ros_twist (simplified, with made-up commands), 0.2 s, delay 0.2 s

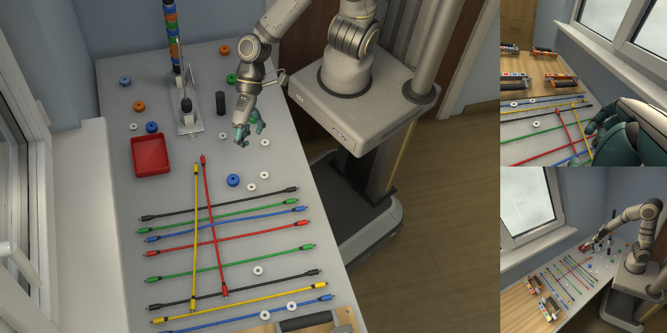R 404 41 261, -8 39 -92, 98 21 0, 20, tips 13 17 90, 14 61 91, 5 37 62. Base. Camera 915 683 1344, -35 -45 -82, -79 61 0

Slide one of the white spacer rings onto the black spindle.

twist: {linear: {x: -0.068, y: -0.065, z: -0.232}, angular: {x: 0.01, y: 0.01, z: 0.17}}
gripper: {position: 0.022}
thumb: {thumb_x: 0.000, thumb_y: 0.000, thumb_z: 0.000}
index: {index_x: 0.000, index_y: 0.000, index_z: 0.000}
middle: {middle_x: 0.000, middle_y: 0.000, middle_z: 0.000}
cmd_vel: {linear: {x: 0.000, y: 0.000}, angular: {z: 0.00}}
